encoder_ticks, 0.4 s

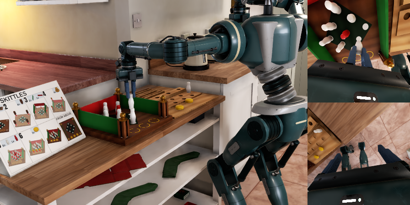R joints 120 41 -94 109 -63 98 -111, 389 -150 1048, 0 0 -100, 0 -100 0, 110. L joints 86 113 -89 105 -89 87 -12, 241 583 866, 0 0 -100, -7 -100 0, 16. Torso joints 309. Base. Camera -1144 1167 1295, 85 -43 -30, -46 -89 -4
3413,2518,983,3283,1327,3164,780,110,3027,3333,1031,3244,1031,3036,1913,16,309,0,0,2048

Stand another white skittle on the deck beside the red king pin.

3413,2518,983,3283,1327,3164,780,110,3013,3328,999,3240,1025,2991,1914,10,309,0,0,2048
